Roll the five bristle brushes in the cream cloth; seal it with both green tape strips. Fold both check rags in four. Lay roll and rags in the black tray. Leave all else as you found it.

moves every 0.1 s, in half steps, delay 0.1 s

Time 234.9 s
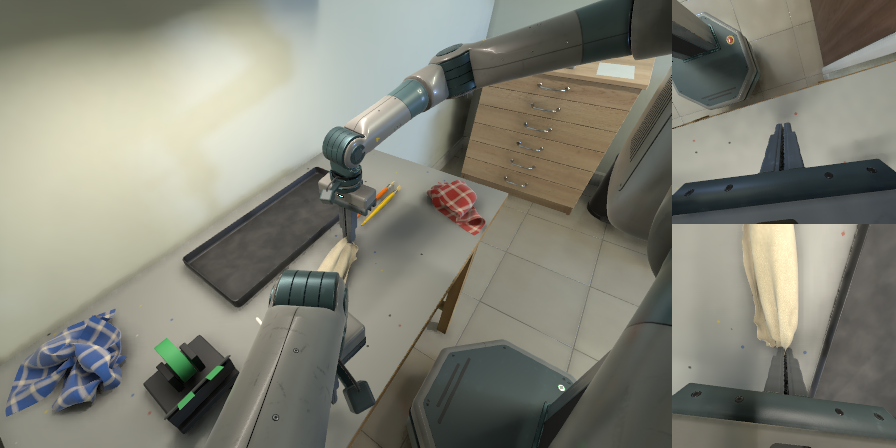C542 R502647396502600504419499558002e567562446 L491639297500600500430500429003e491540218

L506540501
L504524502501494503500
hold
hold
L502498501500500500500
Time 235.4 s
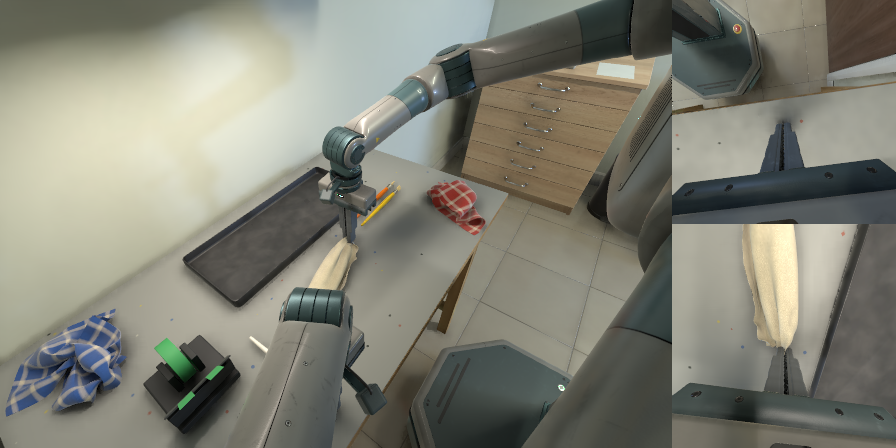C542 R502647396502600504419499558002e567562446 L492647297500600500439500421003e490544220

hold
hold
L502498501500500500514
L503498499500500500507
hold
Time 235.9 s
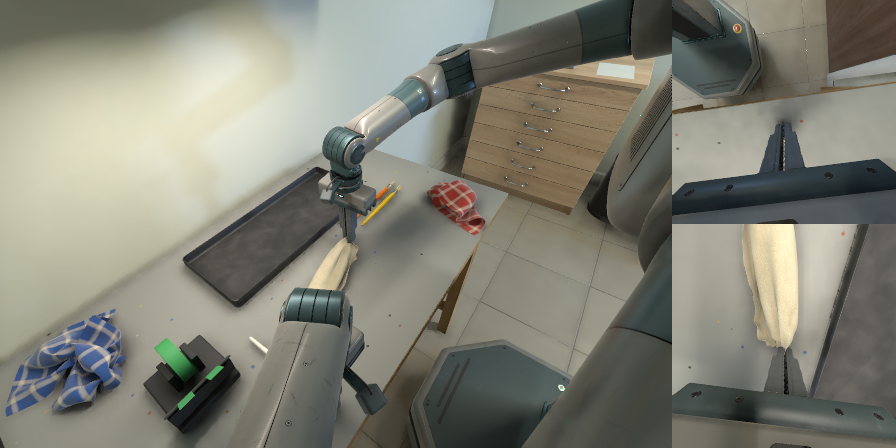C542 R502647396502600504419499558002e567562446 L492647297500600500439500421016e490544220

hold
L502494501500500500516
L502482501
L502468501500500500507
L504460502
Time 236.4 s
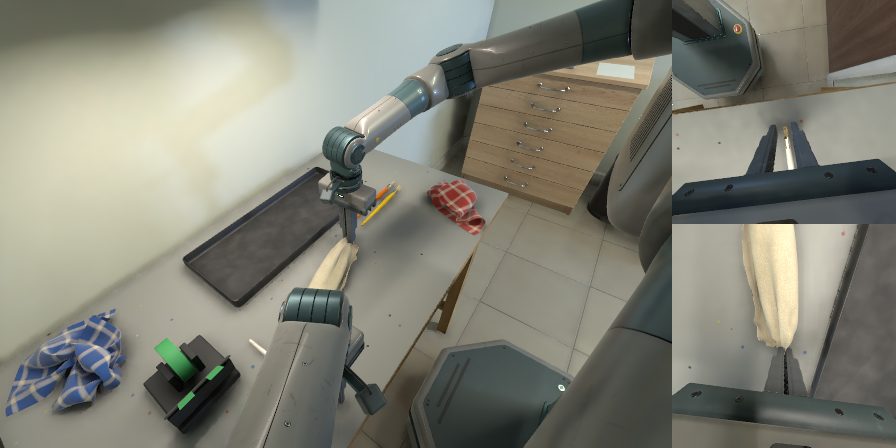C542 R502647396502600504419499558002e567562446 L492647297500600500439500421026e490544220

L504462502
L504474502
hold
L503494499
hold
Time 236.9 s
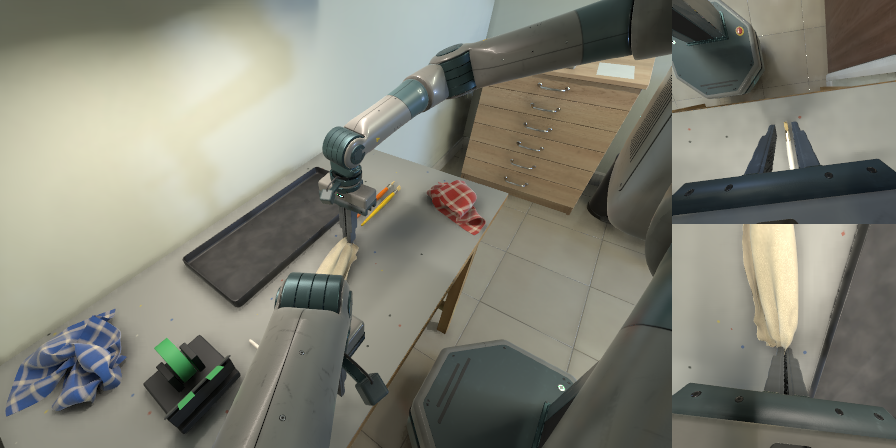C542 R502647396502600504419499558002e567562446 L492640297500600500439500421029e491541219

hold
L501492503499504502505
L499486508499510502506
L495476517500522500500
L492470525500530500505
L489466530500538500500
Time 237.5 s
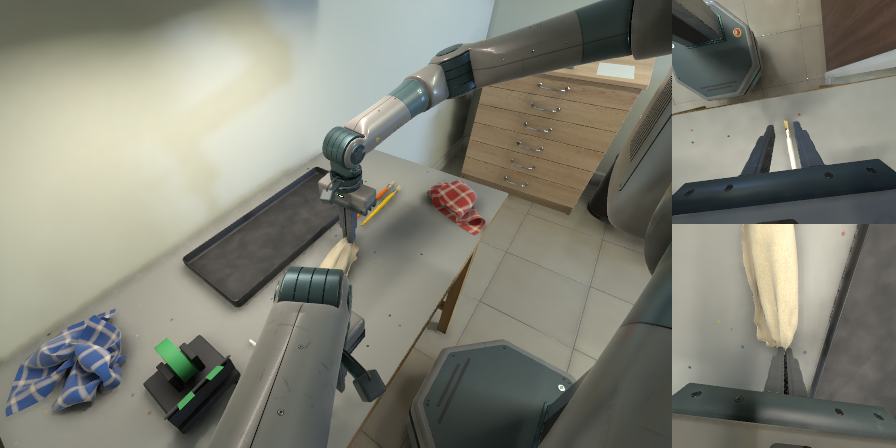C542 R502647396502600504419499558002e567562446 L491638298500600500435500424035e490541219

L489468536500540500504e480504526
L488472538500542500500e478504532
L487476540500542500503
L487480540500542500500
L487484540500540500504
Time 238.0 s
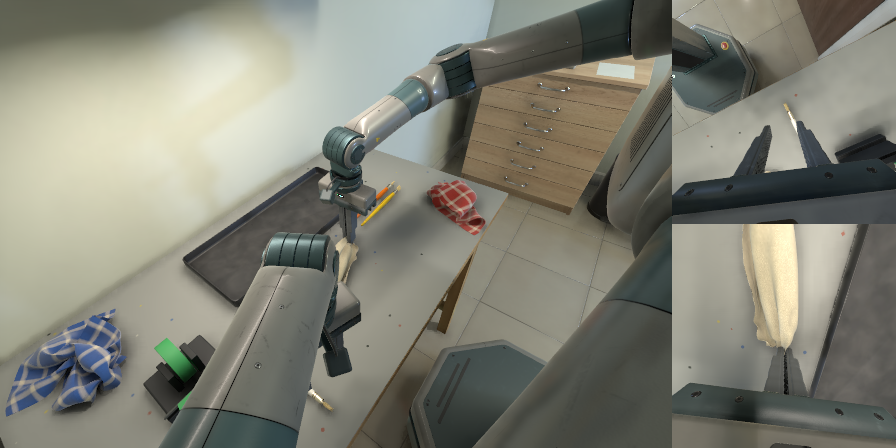C542 R502647397502600504419499558002e567562446 L488632306500600500415500447047e486542224

L486486542500540500500
L485488544499542502503
L485490546499542502500
L485492546499542502503
L487496546500540500500
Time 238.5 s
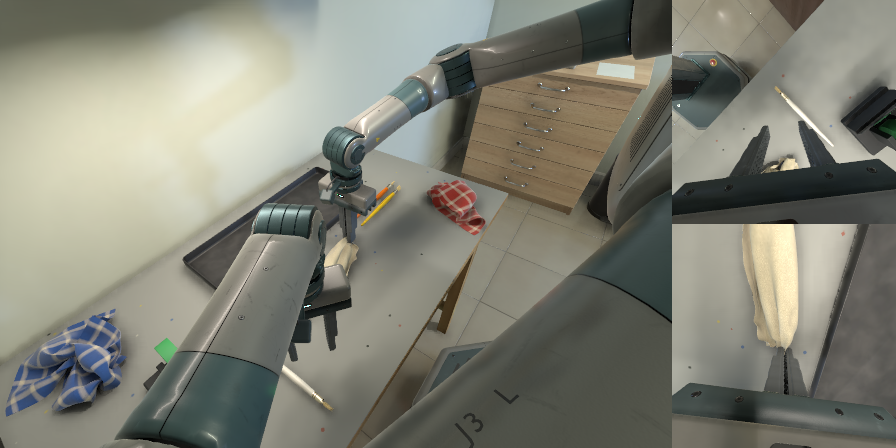C542 R502647396502600504419499558002e567562446 L484630315500600500403500476054e481545232

L485496546500540500503
L486498548500542500500
L485500550500542500500
L483504554500542500500
L483508556500540500504
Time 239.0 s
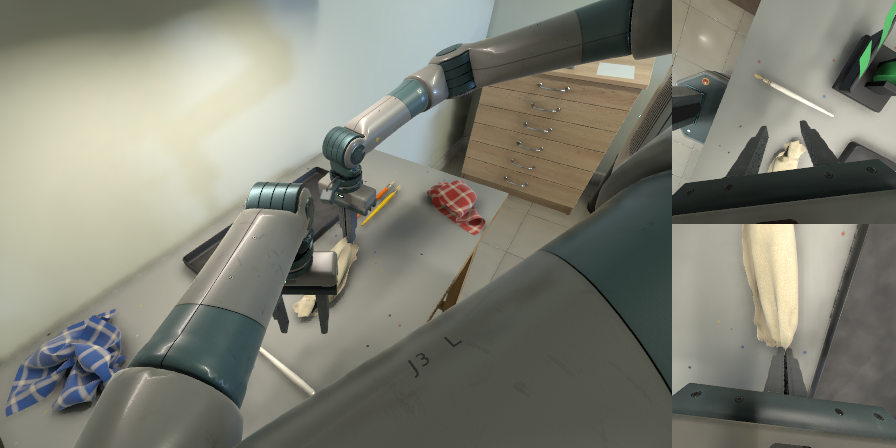C542 R502647396502600504419499558002e567562445 L480629325500600500400500507060e477548242

L482514557502540501500e480510557
L484518558501538503500e481512559
L487518551501530503500
L491516542499520502500
L494510524500510500500
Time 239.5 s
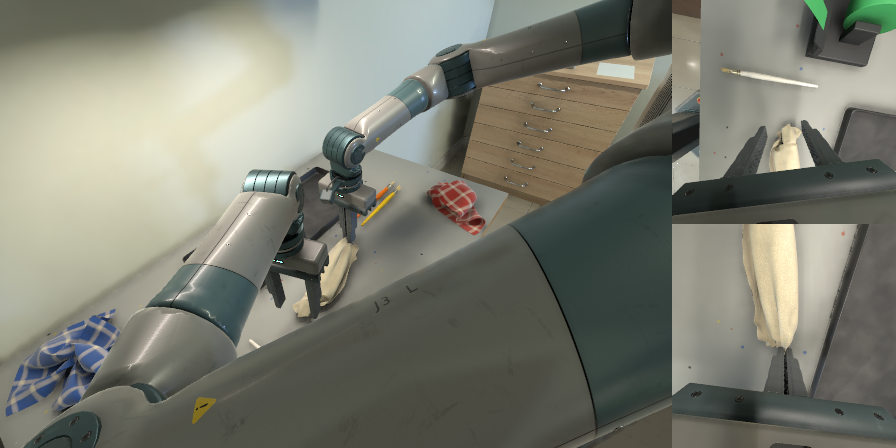C542 R502647397502600504419499558002e567562446 L476633337500600500407500536064e473551254

hold
hold
hold
hold
L502510501
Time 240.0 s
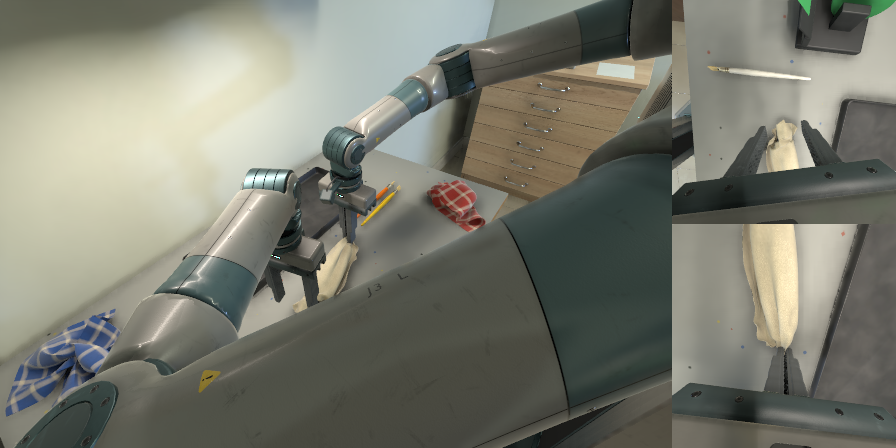C542 R502647396502600504419499558002e567562446 L475634340500600500408500540064e472552257

L501524503500500500497
L500548504500500500507
L498562506
L498560506
L499546502
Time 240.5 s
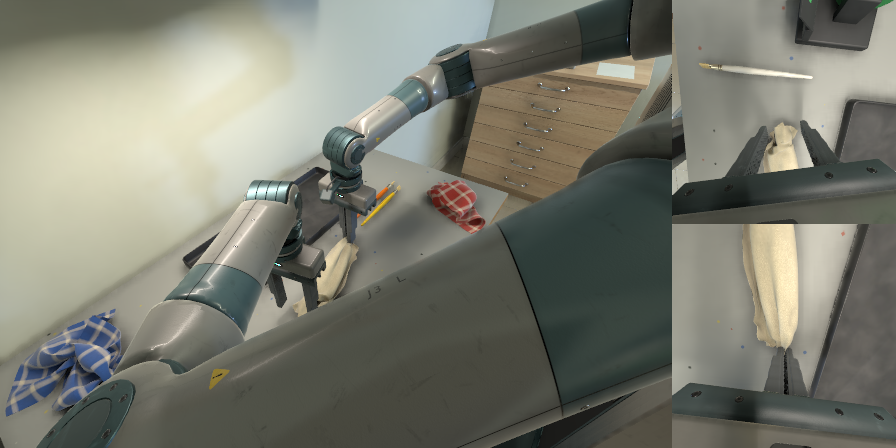C542 R502647397501600504419499558002e567562446 L475641341500600500408501540061e473555258

L501524503
L503510499501500503503
hold
L502496501502500501495
L502496501500500500500
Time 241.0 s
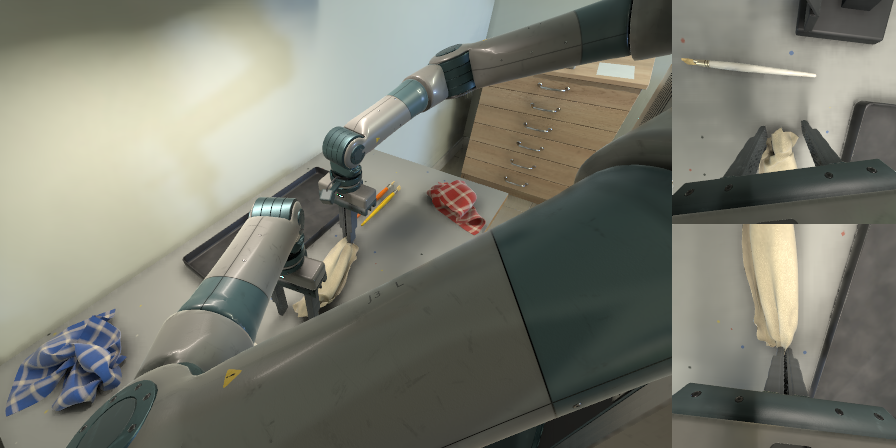C542 R502647396502600504419499558002e567562446 L474648341500600500408500540064e474558259

hold
hold
L502498501500500500490
hold
L502498501500500500489
